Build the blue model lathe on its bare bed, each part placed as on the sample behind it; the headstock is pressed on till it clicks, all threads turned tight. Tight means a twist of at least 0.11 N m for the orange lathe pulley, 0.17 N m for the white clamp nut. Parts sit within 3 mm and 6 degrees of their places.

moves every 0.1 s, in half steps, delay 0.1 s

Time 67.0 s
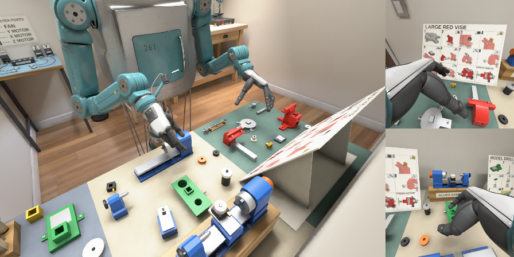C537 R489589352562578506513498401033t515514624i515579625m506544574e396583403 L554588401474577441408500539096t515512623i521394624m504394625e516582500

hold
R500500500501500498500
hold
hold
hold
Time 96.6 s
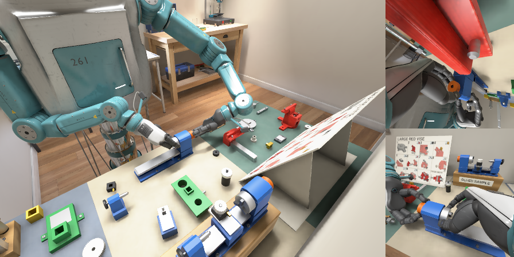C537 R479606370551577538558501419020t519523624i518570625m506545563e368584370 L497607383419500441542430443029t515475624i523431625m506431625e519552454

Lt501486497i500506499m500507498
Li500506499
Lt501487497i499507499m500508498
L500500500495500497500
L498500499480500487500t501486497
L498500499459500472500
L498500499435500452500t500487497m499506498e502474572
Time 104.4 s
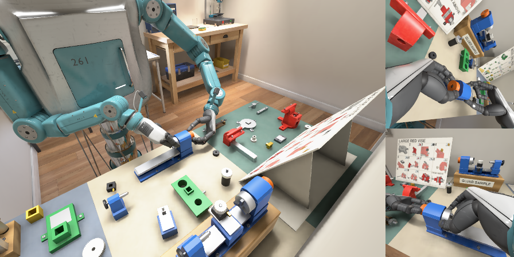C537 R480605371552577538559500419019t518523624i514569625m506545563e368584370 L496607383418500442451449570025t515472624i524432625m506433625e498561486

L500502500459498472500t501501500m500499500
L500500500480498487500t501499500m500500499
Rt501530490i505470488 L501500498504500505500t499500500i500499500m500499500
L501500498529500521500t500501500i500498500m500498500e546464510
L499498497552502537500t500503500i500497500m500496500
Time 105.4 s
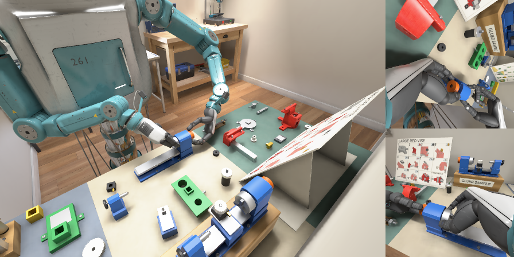C537 R480605371552577538559500419019t517523624i515569625m506545563e368584370 L496607383419498441486403522034t516478624i524428625m506428625e516546477

Rt500530490 L503502499595502567500
L501502498592502567500
L498500499584502562500t500496500i500504500m500504500e510520409
L497498498568500550500
L498498496545500533500i500504500m500504500
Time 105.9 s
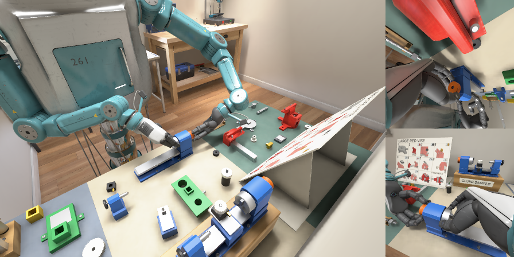C537 R480605371552576538558500419019t517523624i515569625m506545563e368584370 L496607383420500440539425447029t515475624i524431625m506431625e521549457

L498500499521502516500t500499500i500499500m500499500
L498500499498502499500t500495499i499501500m500501500
L498500499476500482500t501489498i499504499m500504499
L500500500450500466500t501486497i499506499m500506498
L499502502428500450500t501491498i500504499m500504499
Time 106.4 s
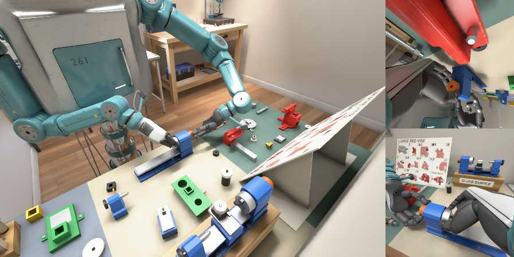C537 R480605371552576538558500419019t517523624i515569625m506545563e368584370 L496607382419499441532416457026t516473624i523432625m506432625e521549459

L499502502414500437500t501487497i499507499m500506498
L499500502408498433500
L500500500408498433500t500486496
L498500499408500435500t500486496m500507498
L498500499410500436500m500506498
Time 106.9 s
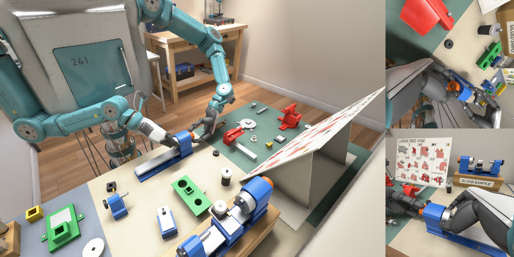C537 R480605371552576538558500419019t517523624i515569625m506545563e368584370 L496607383419499442478408533025t516472624i523433625m506432625e514547479

L498502499412498437500t500487496
Rt500530490i505470488 L500502500418498439500t500492498i500504499m500504499
L501502503432496450500t500498500i500501500m500501500e401578507
L501502503450496464500t500501500i500499500m500499500
L500502500472498480500t500501500i500498500m500498500
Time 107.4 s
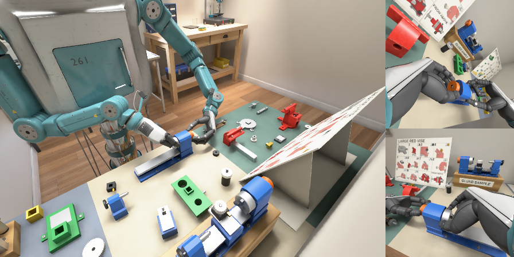C537 R480605371552576538558500419019t516523624i516569625m506545563e368584370 L496607383419500441445465576027t516474624i524432626m507432625e492565485

L500502500497500498500t500499500i499500500m500500499
L501502498520500517500t500499500i500499500m500499500
L501500498541502533500t500502500i500497500m500497500
L499498497565502548500t500503500
L501498498580502557500t500503499m500499500
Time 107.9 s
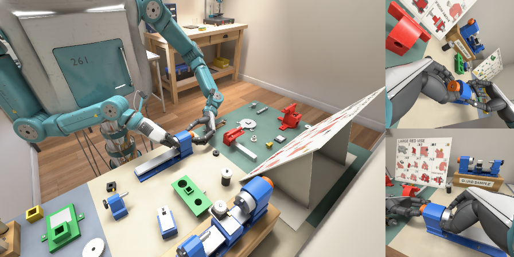C537 R480605371552576538558500419019t516523624i516569625m506545563e368584370 L495607382418499442455439565033t516476624i523429626m507429625e502558485

L502500501587500561500t500502500i500499500m500499500
L503502502590498564500i500499500
L503502502592498565500
L504502500593500566500t499501500m500499501
L501502498595500567500e524510413
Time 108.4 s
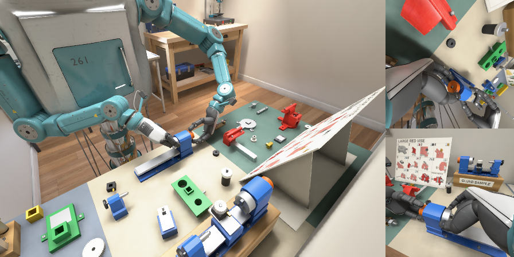C537 R480605371552576538558500419019t516523624i516569625m506545563e368584370 L496607383419499441505400496036t516478624i523427626m507428625e519546471

L499500497592500565500t499497500i500503500m500502500
L499498497575502554500t500495500i500505500m500505500
L498498499553502540500i500505500m500505500
L497500498528500523500t500499500i500501500m500501500
L498500499511500509500t500494499i500503499m500503499
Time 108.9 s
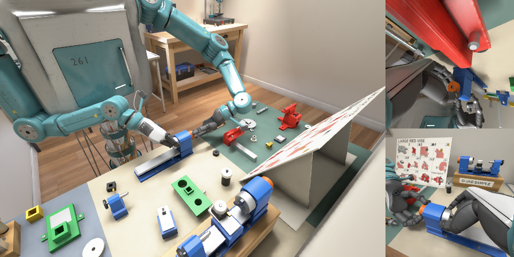C537 R480605371552576538558500419019t516523624i516569625m506545563e368584370 L496607383419500441541429444029t515475624i523432626m507431625e520550454

Lt501488497i500506498m500505498
Lt502485496i499508498m499507498
hold
Lt501486497i499508498
Lm500506498
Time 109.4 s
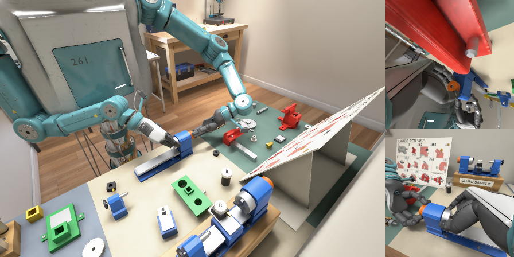C537 R480605371552576538558500419019t516523624i516569625m506545563e368584370 L496607383419500441542429443025t515473624i524433625m506433625e520550453

L500500500490500494500
L498500499472500480500
L497500501450500464500t501488497i499507498m500505498
L497500501427500447500t501490498i499506499m500504499
L497500501414500437500t501491498i499505499
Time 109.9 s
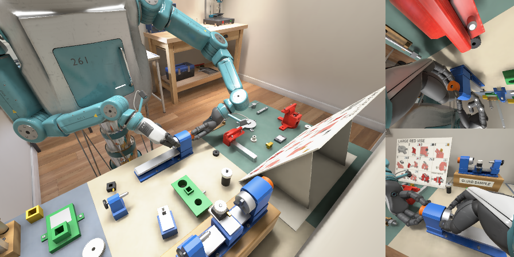C537 R480605371552576538558500419019t516523624i516569625m506545563e368584370 L496607383419499441522407471025t515473624i524433625m506433625e520547464

L497500501409500434500t500491498m500503499e484480582
L498500499408500435500t499492498
L498500499412500437500t499493498i499504499m500502499
L498500499413498439500
L498500499415498440500t499492498
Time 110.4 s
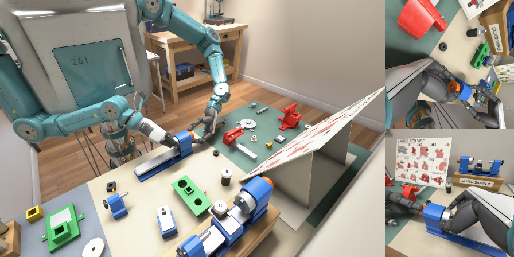C537 R480605371552576538558500419019t516523624i516569625m506545563e368584370 L496607383418499442468418547025t515473624i524433625m506433625e512549482

L500502500419498442500t500494499i500503500
L499504502432498450500t500498500i500501500m500501500
L499504502450498464500t500501500i500499500m500499500
L500502500471498482500t500501500i500498500
L500500500492500497500t500499500i500501500
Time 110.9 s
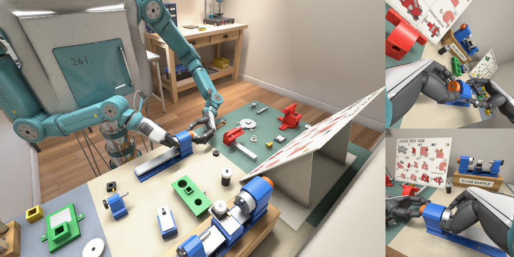C537 R480605371552576538558500419019t516523624i516569625m506545563e368584370 L496607383419500441444468577028t515475624i524432625m506432625e491566484

L500500500518500513500t500500499i500500499e531476507
L501500498540500530500t500503500i500497500m500496500
L499500497563502547500t500504500i500496500
L499500497579502559500m500498500
L502500501587500561500m500499500
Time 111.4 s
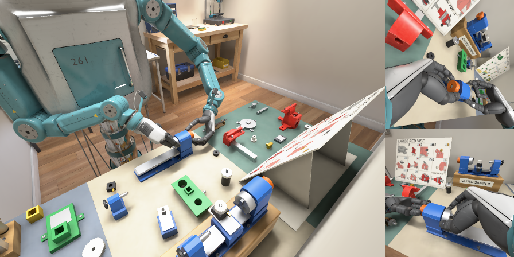C537 R480605371552576538558500419019t516523624i516569625m506545563e368584370 L495607382418498443462427556034t515478624i524428625m506428625e508553483

L505500503588498563500
L505502503592498565500t500501500
L502502501593500566500
L501500498593502566500m500499501
L499500497591502566500t500498500i500502500m501501501
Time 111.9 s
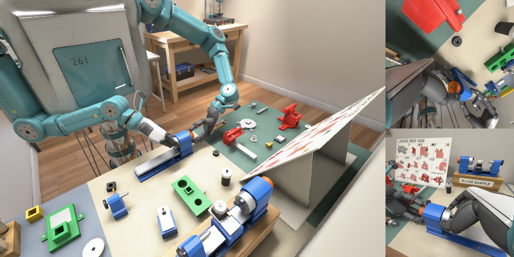C537 R480605371552576538558500419019t516523624i516569625m506545563e368584370 L496607383419499441515403481036t515479624i524428625m506428625e520546467

L499500497576500555500t500495500i500505500m501504500
L498498496556500542500m500505500
L497498498532502525500t500499500i500501500m500501500
Lt500496499i499502499m500502499
L498500499486500491500t501490498i499504499m500505498e506490513
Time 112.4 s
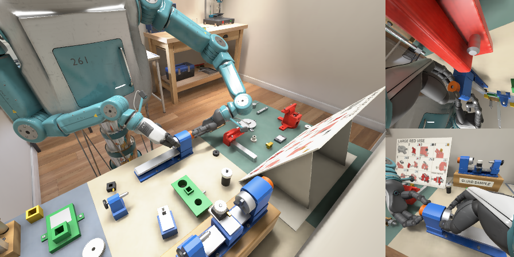C537 R480605371552576538558500419019t516523624i516569625m506545563e368584370 L496607383419500441542429443028t515475624i524432625m507431625e520550453

L500500500464500475500t501485496i499507498m499508497
L500500500439500454500i499507499
L500500500420500443500
L499500502410500436500t500487497
L499500502408498433500
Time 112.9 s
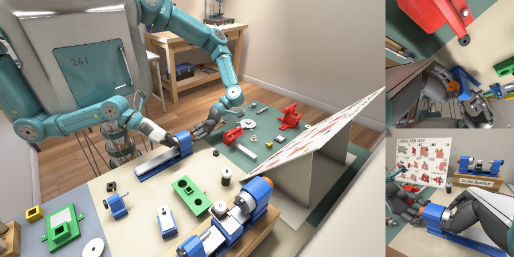C537 R480605371552576538558500419019t516523624i516569625m506545563e368584370 L496607383419499442507400493024t516473624i523433625m506433624e520545470

L499500502411498435500m501506499
L498500499413500439500
L498500499415500440500
L498502499415498440500t499489497m500506498
L500502500423498447500t500494499i500503499m500503499
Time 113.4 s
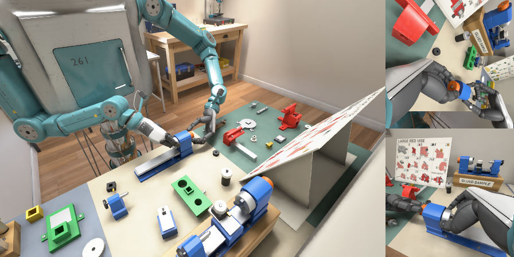C537 R480605371552576538558500419019t516523624i516569625m506545563e368584370 L496607383418500442453442566025t515473624i523433625m507433625e505555485

L501502503438498456500t501500500i500499500m499500500e409576502
L499502502459498472500t501500500m500499500
L500502500480498487500t500501500i500498500m500498500
L500502500502500504500t499500500i499500500m500499500
L500500500525500520500t499501500i500499500m500499500
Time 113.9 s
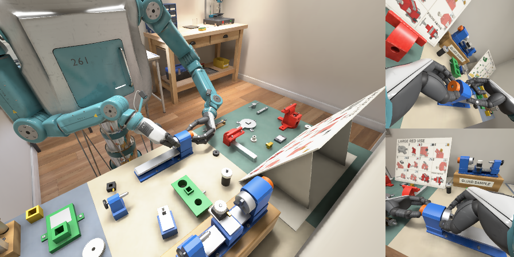C537 R480605371552576538558500419019t516523624i516569625m506545563e368584370 L496607383419500441445467577029t516475624i523431625m506431625e492565485

L499498497549502538500t499503500i500497500m500497500
L499500497571502552500
L501500498583500559500i500497500
L503500502588498563500
L505500503590498564500t500501500
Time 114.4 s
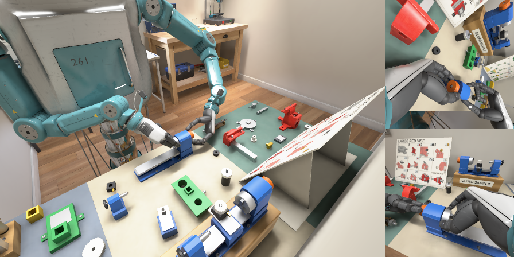C537 R480605371552576538558500419019t516523624i516569625m506545563e368584370 L495607382419499442474411538035t515477624i523428625m506428625e515547480

L503502502592500565500t500501500
L502502501593500566500
L501502498594500568500t500501500
L499500497587502564500t500496500i500504500m500504500
L498498496570502551500i500505500m500505500
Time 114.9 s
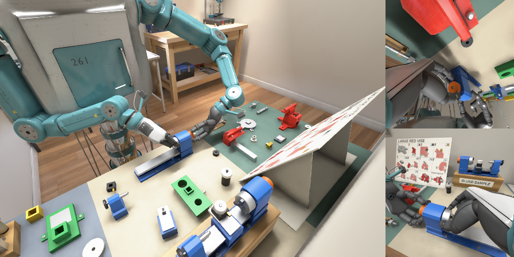C537 R480605371552576538558500419019t516523624i516569625m506545563e368584370 L496607383419500441533417455032t515477624i523429625m506430625e521547461

L498498496547502534500t500496500i500505500
L498500499522500518500t500497500i500501500m500501500
L498500499t501492498i500503499m500503499
Lt501486496i500505498m500506497
L498500499500500500500t501486496i499506498
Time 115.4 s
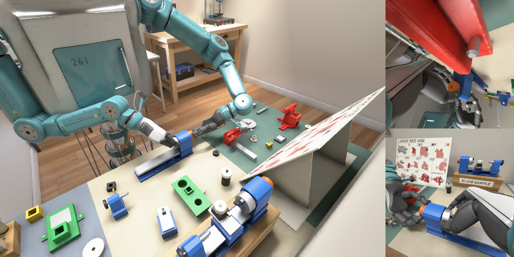C537 R480605371552576538558500419019t516523624i516569625m506545563e368584370 L496607383419499441542429443026t516473624i524433625m506432625e521550453

Lt501486497i499507499m500508498
hold
hold
L498500499485500490500t500487497i499506499m499506498
L498500499465500476500t500490497i500504498m499505498
L498500499442500457500t500492498i500503499m500503499
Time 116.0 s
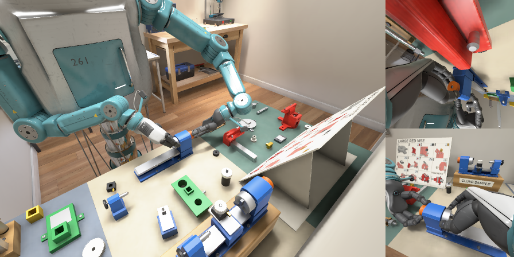C537 R480605371552576538558500419019t516523624i516569625m506545563e368584370 L496607383419499441536421451025t516473624i523433625m506433625e521549457

L497500501423500442500t500494498i500502499
L497498501411500435500t500490498i499503500m500504499e491472586
L498498499407500434500t500486497i499505499m500506498
L498498499408500435500t500485497i499506499
L497500498412500437500i499507498m500507497
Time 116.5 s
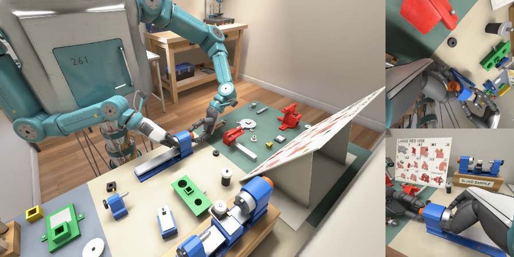C537 R480605371552576538558500419019t516523624i516569625m506545563e368584370 L496607383419499442485404523025t516473624i523433625m506433625e517545477

L497500498414498437500t499488497m500507498
L497500498415498440500t499490497i500505499m500505499
L497502501422498444500t500495499i500502500m500503500
L499502502436498455500t501499500i500500501m500501500
L499502502456498468500t501500500i500499500m500499500
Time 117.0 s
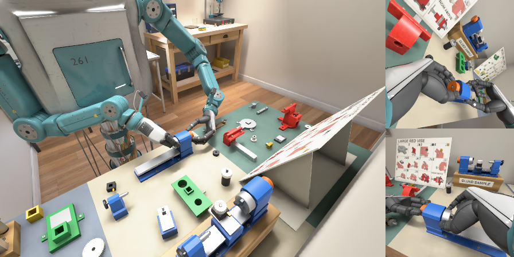C537 R480605371552576538558500419019t516523624i516569625m506545563e368584370 L496607383419500442447458574026t516474624i524432626m506432625e495563485

L498502499477498483500t500501500i500499500m500498500
L498502499499500502500t499499500i500500499m500500499
L501500498523500519500t499500500i499500500m500500499e538470507
L501498498547500534500t500504500i499496500m500497500
L499498497568500550500m500496500
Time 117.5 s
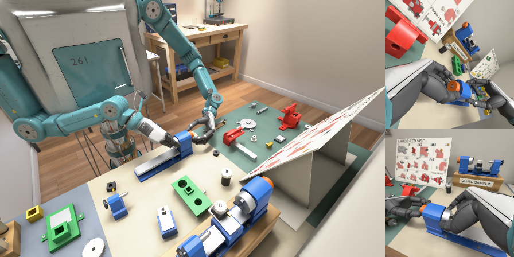C537 R480605371552576538558500419019t516523624i516569625m506545563e368584370 L495607382419500442450450570030t516476625i523430625m507430625e499560486

L498500499582500561500i500498500
L503502502587500564500t500502500m500499500
L503502502590500564500i501500500
L503502502592500565500t499500500
L503502499593500566500t499500500i500499500
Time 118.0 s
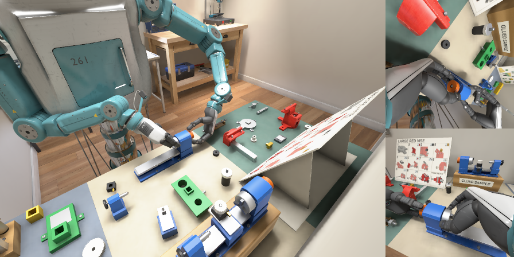C537 R480605371552576538558500419019t516523624i516569625m506545563e368584371 L496607383419499441501400501036t516479625i524428625m507428625e519544474

L501502498595500567500i500499500
L499500497588500563500t499495500i500504500m500503501
L499498497571502552500t500494500m500504501
L498498499549502538500t500495500i500505500m500505500e499514438
L498498499525500520500t500497499i500501500m500502499
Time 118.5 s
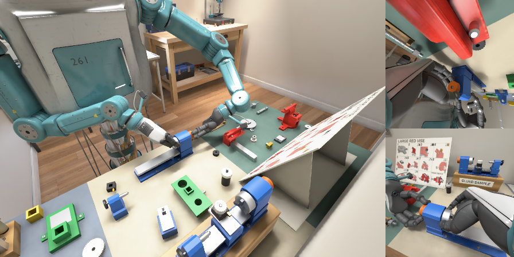C537 R480605371552576538558500419019t516523624i516569625m506545563e368584371 L496607383419500441540426445028t515475625i524432625m506431626e521549454

L498500499502500504500t501492498i500503499m500503499
L498500499478500486500t502486496i499506498m500505498
L498500499456500468500t502485496i499507498m500506498
L500500500432500450500i499508498m500506498
L500500500415500440500
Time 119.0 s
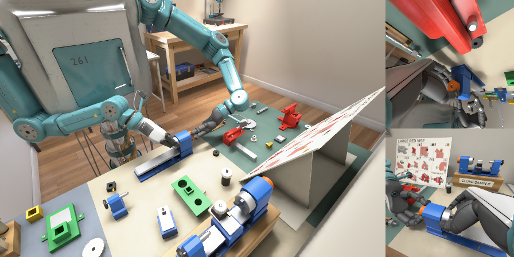C537 R480605371552576538558500419019t516523624i516569625m506545563e368584370 L496607382419499441520406474025t516472624i524432625m507433625e521546462

L500500500409500434500
L500500500409498434500t500486496
L500500500412498437500
L498500499415500440500
L499500497415500440500e426562546
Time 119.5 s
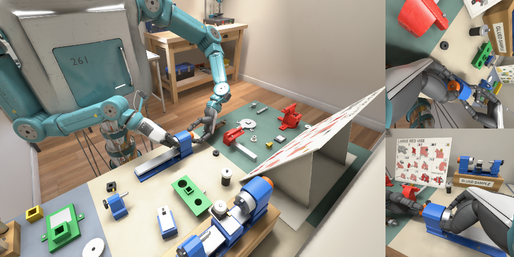C537 R480605371552576538558500419019t516523624i516569625m506545563e368584370 L495607383419499442470415543024t516472624i524433625m507433625e513548481

L499500497417500441500t500488498i499506499m500505499
L500502500427498447500t500495499i500503499m500502499
L500502500443498459500t501500500i500499500m500499500e400580498
L500502500465498476500t501501500
Lt500499499m500501500
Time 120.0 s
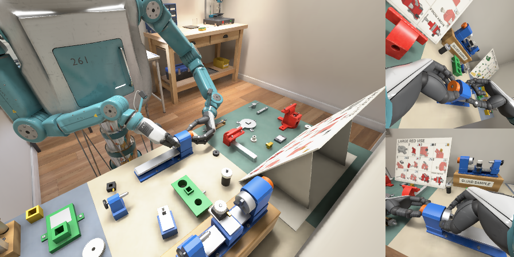C537 R480605371552576538558500419019t516523624i516569625m506545563e368584370 L495607383419500441444468577027t516474624i524432625m507432625e491566485

L500500500511500509500t500499500m500500499
L501500498532502525500t500501500i500497500m500497500
L499500497556502542500t500503500i500496500m500496500
L499498497575502557500
L500500500585500560500i500499500m500499500
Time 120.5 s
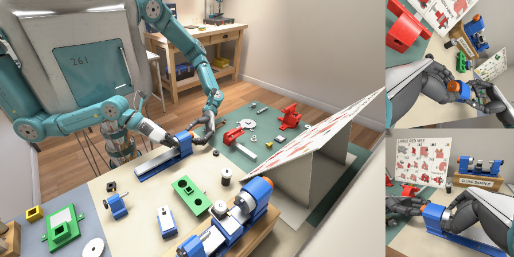C537 R480605371552576538558500419019t516523624i516569625m506545563e368584370 L495607382418499443459430559033t516477624i524428625m507428625e506555484

L503502502588498563500t500502500
L503502502592498565500m500499500
L503502502593500566500
L503500499593500566500i500499500
L501500498592500567500
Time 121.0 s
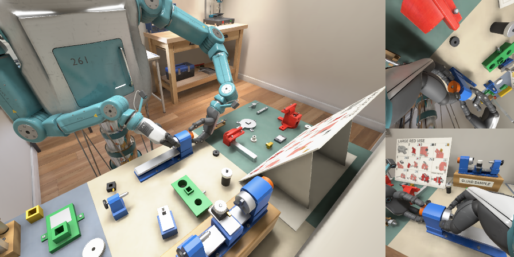C537 R480605371552576538558500419019t516523624i516569625m506545563e368584371 L496607383420499441511402485036t515478624i524428625m507427625e520546469

L499500497580502560500t500496500i500504500m500504500
L497498498563502547500i500504500e503518424
L497498498540502530500t500496500i500504500
L498500499518500513500t500499500i499500500m500500501
Lt500494499i499502500m500502500
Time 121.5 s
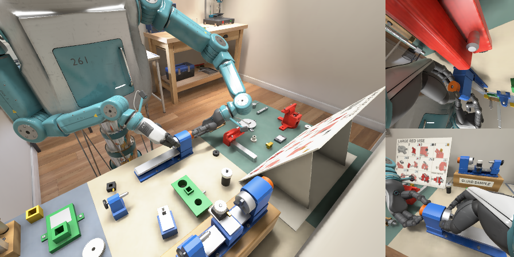C537 R480605371552576538558500419019t516523624i516569625m506545563e368584371 L496607383419500441542429443029t516475624i524431625m507431625e521550453

L498500499t501488497i499505499m500505498
Lt501486497i499506499m500506498
Lt501487497
Lt501487496i499507498m499506498
L500502500497500498500m499507498
L498502499481500486500i500508498
L498500499460500470500t500487497
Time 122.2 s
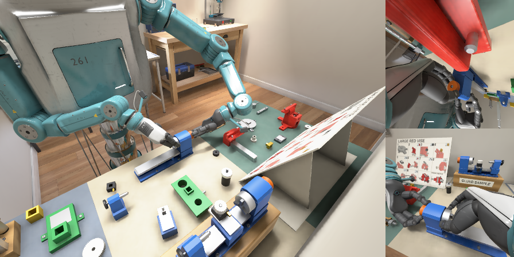C537 R480605371552576538558500419019t516523624i516569625m506545563e368584370 L496607382419500441539425447024t516472623i523433625m506433624e521549455

L497500501434500454500
L497500501417500441500
L500500500409500434500
L500500500409500434500
L498500499410500436500
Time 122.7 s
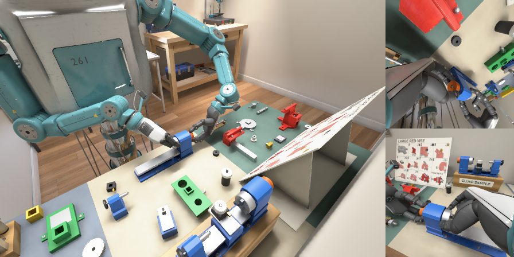C537 R480605371552576538558500419019t516523624i516569625m506545563e368584370 L496607382419499442492401512024t516473624i524434625m506433624e518545475

L498500499413500439500
L497500498415498440500
L498500499417498441500t501488497i499505499m500504499
L499502502427498447500t500494499i499502500m500502500e398584516
L499502502441498458500t500501500i500499500m501500500
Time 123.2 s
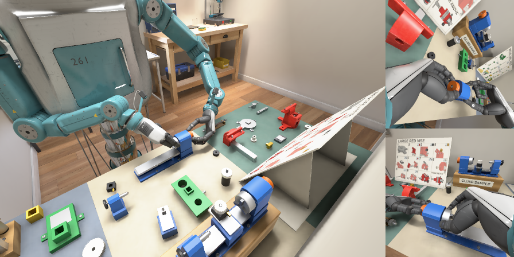C537 R480605371552576538558500419019t516523624i516569625m506545563e368584370 L495607383418500442450450571025t517473624i524433625m506433625e498560486

L500502500462498474500m500499500
L500502500483498489500t498500500i500501500m500501500
L500502500507500507500i500501500m500500499
L498500499530500524500t499501500i500499500m500498500
L499498497554500541500t499503500i500497500m500496500
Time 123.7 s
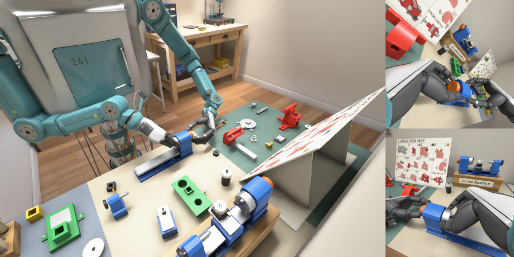C537 R480605370552576538558500419019t516523624i516569625m506545563e368584370 L495607383419500442447458574028t515475624i524432625m506431625e494563485

L499498497572500555500t500503499i500496499
L503500499584500562500i500498500
L503502502588500563500t500501500
L503502502592500565500
L503502502593500566500t500501500e544480431
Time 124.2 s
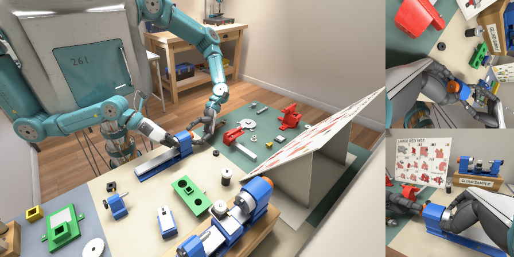C537 R480605371552576538558500419019t516523624i516569625m506545563e368584371 L495607382419499441487403520035t515478624i524428625m506428625e517545477

L502502501593500566500t500501500i500499500m501499500
L501500498592500567500
L498498496582500561500t500496500i500504500m500504500
L498498496565502548500
L497500498542502531500
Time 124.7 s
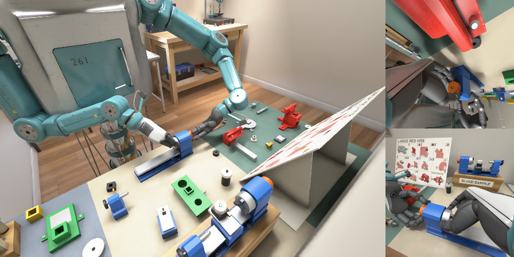C537 R480605371552576538558500419019t516523624i516569625m506545563e368584371 L496607383420500441537422450030t515476624i524431625m506431625e521549457

L498500499521500516500t500501500i499500500m500499500
L498500499497500498500t500497500i499502500m500501500
L498500499472500480500t501490498i499505499m500504499
L500500500448500463500t501485497i499507498m500507498
L500500500427500447500e502472577
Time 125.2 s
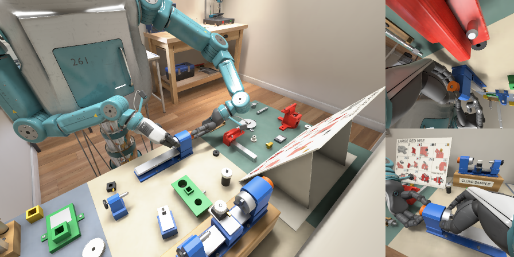C537 R480605371552576538558500419019t515523624i516569625m506545563e368584370 L495607382419500441527411463024t517473624i523433625m506433624e521548460

L500500500412500437500i499507498m500506498
L500500500407500434500t497487497
L500500500409500434500
L499498502413500436500t493488497
Rt503532490 L497500501415500440500
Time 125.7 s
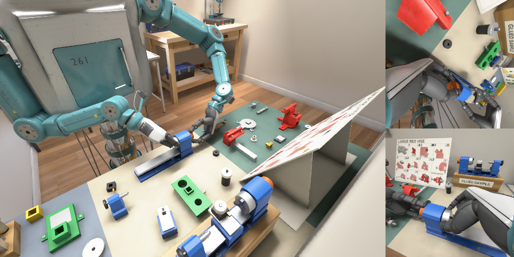C537 R480605370553576537558499419020t514522624i516568624m506545563e368584371 L495607382419499442477409533022t523471624i523434625m505434624e516546479

L497502501415498440500t489491497i500506499
L499502502419498442500t492494498i500504499m501504499
L497506508432498450500t497500500i500499500m500502500
L499506506450498464500t500501500i500497500m500500499
L498506503470498481500t500502500i500497500m499499499
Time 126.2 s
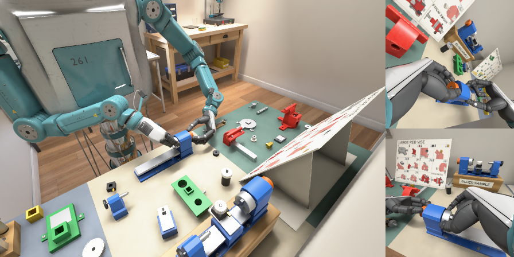C537 R480604370553576537558500419018t515523624i516567624m506545563e368584370 L495607382419501442445464575024t524471624i523433625m506432625e493564485

L499504502492500497500t499500500i499500500m500500499
L500502500517500515500t499500500i499500500
L498500499540502530500t499503500i500497500m500497500
Rt504531490i503473490 L499500497563502547500t499503500i500496500
L501498498579500559500t499503500
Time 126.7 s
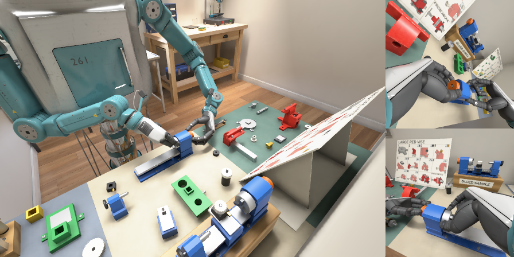C537 R480604370553576538558500419018t515523624i515567624m506545563e368584370 L495607382418499442458433561032t522475624i523429625m505429624e502557485

L502500501586498563500i500499500
L503500502588498563500t498502500
L503502502592500565500t496502501m501499501
L504502500593500566500t495502500
L501502498594500568500t496501500i501500501
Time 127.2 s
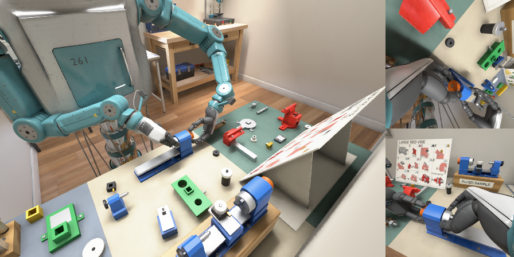C537 R480604370553576538558500419018t515523624i515567624m506545563e368584370 L496607383419499441503400497035t519478624i523428625m506428625e520545472

L499500497591502566500t496498500m500501500
L499498497575502557500t498495500i501504500m500505500
L498498496556502542500i500505500
L497500498532500525500t500499500i500501500m501500500
L498500499512500510500t500495499i499502499m500501499
